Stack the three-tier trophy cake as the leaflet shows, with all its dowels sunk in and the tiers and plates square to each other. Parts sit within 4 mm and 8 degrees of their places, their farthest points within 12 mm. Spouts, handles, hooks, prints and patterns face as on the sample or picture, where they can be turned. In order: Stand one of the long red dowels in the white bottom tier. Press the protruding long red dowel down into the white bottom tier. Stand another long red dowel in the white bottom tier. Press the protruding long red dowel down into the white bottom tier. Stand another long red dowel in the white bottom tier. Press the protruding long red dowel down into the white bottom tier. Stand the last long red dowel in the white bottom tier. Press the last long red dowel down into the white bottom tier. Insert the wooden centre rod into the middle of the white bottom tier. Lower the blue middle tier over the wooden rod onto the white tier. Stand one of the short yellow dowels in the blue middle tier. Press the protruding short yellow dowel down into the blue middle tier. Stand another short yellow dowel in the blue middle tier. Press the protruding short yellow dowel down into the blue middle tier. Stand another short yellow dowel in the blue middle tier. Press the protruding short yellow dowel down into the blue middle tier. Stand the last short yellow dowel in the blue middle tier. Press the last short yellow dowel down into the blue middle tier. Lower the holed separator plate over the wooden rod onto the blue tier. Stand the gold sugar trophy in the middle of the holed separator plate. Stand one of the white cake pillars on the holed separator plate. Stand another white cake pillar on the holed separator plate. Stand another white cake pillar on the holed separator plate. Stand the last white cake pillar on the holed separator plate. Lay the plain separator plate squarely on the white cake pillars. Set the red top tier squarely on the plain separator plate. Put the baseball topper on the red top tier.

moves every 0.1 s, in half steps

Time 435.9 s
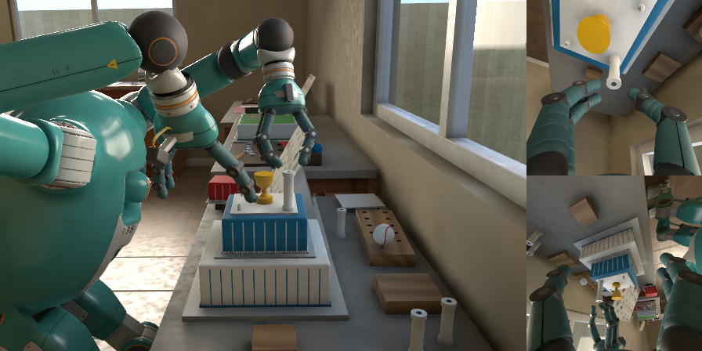C514 R478548420516590540407501536126t500428646i512571647m488571647e398515380 L510548465511594469594500534038t500528645i512473646m488473647e483505555

L500484500
hold
hold
hold
hold
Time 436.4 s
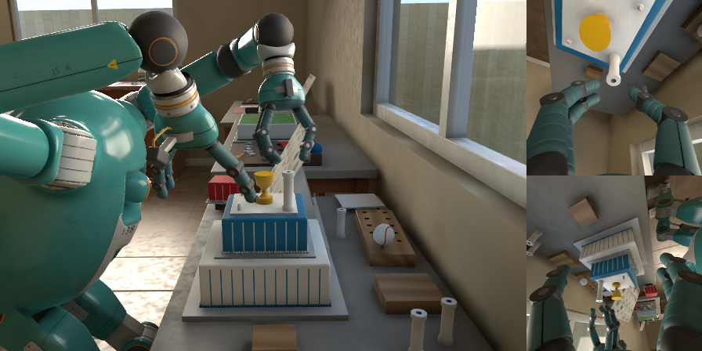C514 R478548421516590540407501536126t500428646i512571647m488571647e398515380 L510547465511594469594500534040t500529645i512472646m488472647e482504554

R513506499500502500500t500504500i500496500m500497500 L496502516t500503500i500497500m500497500
R529514499500504500500t500512500i500488500m500489500 L493502534498504499500t500512500i500488500m500488500
R551526497500510500500t500512500i500488500m500489500 L489502560496508499500t500520500i500480500m500480500e507490574
R569536493500514500500t500510500i500489500m500489500 L483504581496510499500t500525500i500474500m500475500
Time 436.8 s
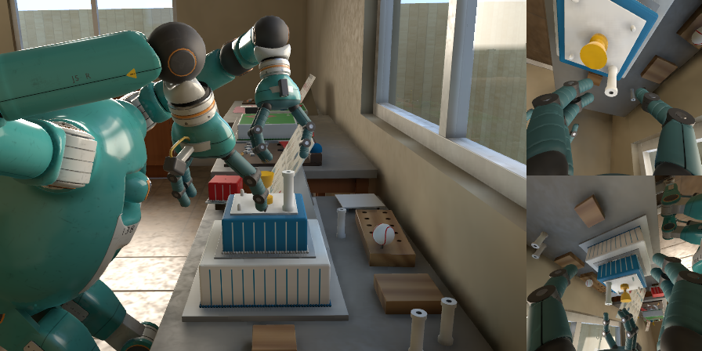C514 R486552420518590539409500541104t500439646i512560647m488560647e403515379 L508547474511594467595500530067t500543646i512459647m488458647e483503564

R581542491500518500500t500506500i500489500m500490500 L479504597498510499500t500528500i500473500m500473499
R587544492498520499500t500505500i500488500m500489500 L476506603497512501500t500525500i500474500m500478500
R592546491498520499500t500505500i500488500m500489500 L476506604496512500500t500516500i500484500m500483499
R592546491500518500500t500506500i500488500m500489500 L475506606496512499500i500491499m500490499
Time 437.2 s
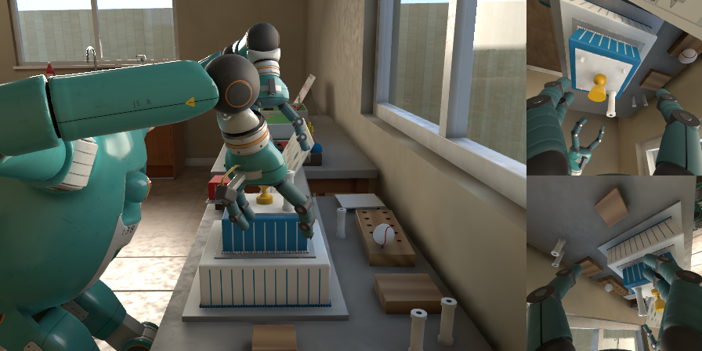C514 R505562418523590536415500553085t500445646i512547647m488548647e418519378 L503548497509592463598500522123t500571646i512430647m488432647e482504588

R592546491500518500500t500507500i500488500m500489500 L475504606498512499500t500503499
R592544491499520497500t500508500i500488500m500489500 L476504604497514501500
R590546491499520497500t500509500i500488500m500488500 L476506604497514501500
R592546491498520499500t500509500i500495500m500488500 L476506603496512499500e447518595
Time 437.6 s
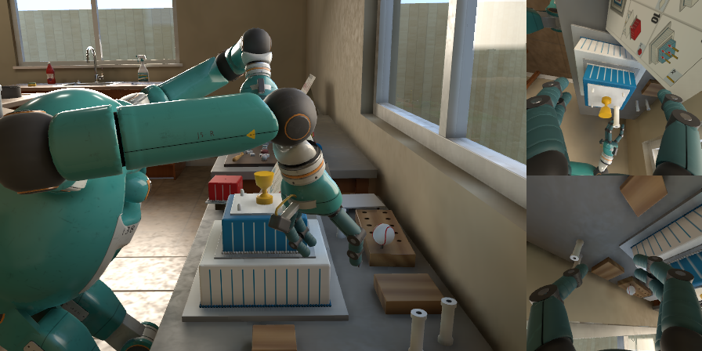C514 R526572416528590533424500565062t500455646i512533647m488535647e434525380 L498549520505591460599500512126t500572645i512429646m488429646e475509612

R592544491498520499500t500509500i500495500m500495500 L480504589496510499500
R592544491499520497500t500510500i500496500m500495500e569524527 L484502573497508501500
R591546489501520498500t500512500 L487504553499506502500
R588542490500520500500t500504499i500496499m500495499 L493502534500504500500
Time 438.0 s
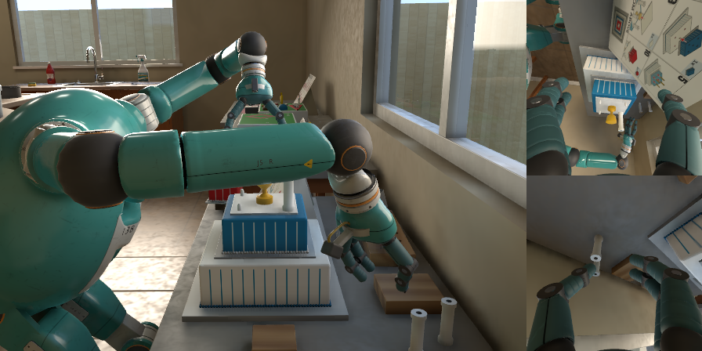C514 R546582414532590529434499575045t500467646i512529647m488529647e451532386 L494550534504590457600499507126t500573645i512429646m488429646e464512627

R577540492498516499500t500513497i500488497m500488497 L496500516
R564530496498514499500t500504499i500497499m500497499
R545520494498510499500t500513497i500493498m500493498
R529512497499506497500t500498501i500506501m500506501
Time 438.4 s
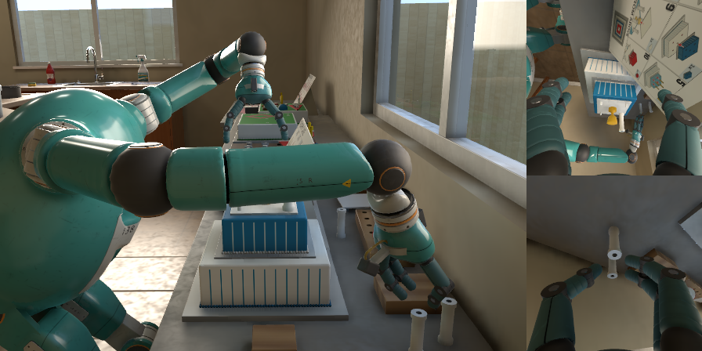C514 R558589413534591525441500581029t500476644i512522645m488522645e463538394 L494550536504591458600499507126t500573645i512429646m488429646e463513628

R513506499
Rt500494502i500506502
hold
hold
R497514501t500504500i500496500m500496500
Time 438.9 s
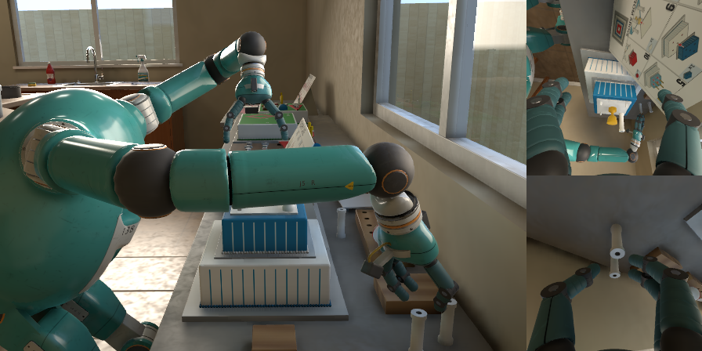C514 R559589413535590525442500581040t500471646i512528647m488528646e464538395 L494550535504591458600499507126t500573645i512429646m488429646e463513628

R496530500502502501500t500505500i500495500
R496538500t500505500i500495500m500496500
R499538504t500505500i500495500m500496500
R499536502t500505500i500495500m500496500
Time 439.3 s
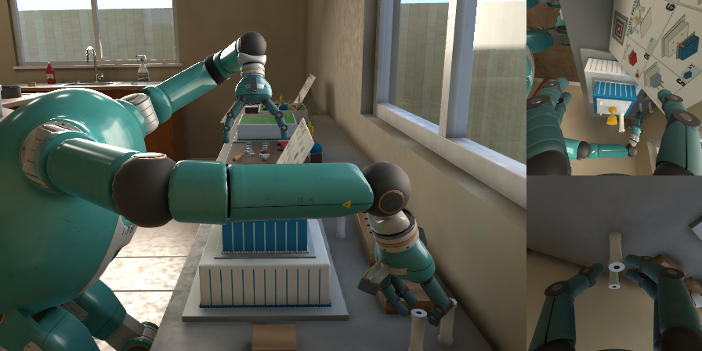C514 R559597413535590525443499582030t500476646i512523647m488524646e463541394 L494550535504591458600499507126t500573645i512429646m488429646e463513628

R500528500t500505500i500495500m500496500
R498516499t500505500i500495500m500496500
Rt500505500i500495500m500496500
R500500500t500505500i500495500m500496500
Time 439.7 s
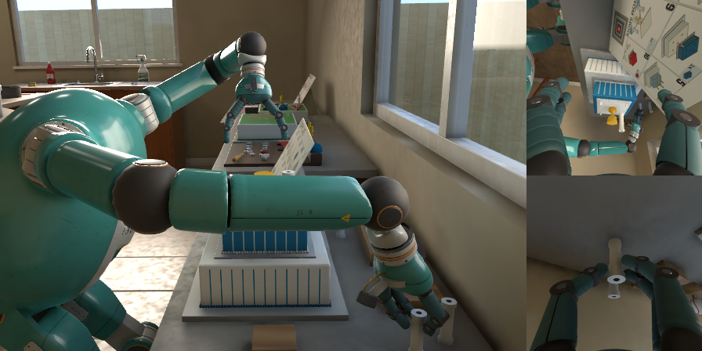C514 R558600413535590525443499582018t500483645i512517647m488519646e463543394 L494550535504591458600499507126t500573645i512429646m488429646e463513628

Rt500505500i500495500m500496500
Rt500505500i500495500m500496500
Rt500501500i500494500m500496500
Rt500502499i500498499m500499500
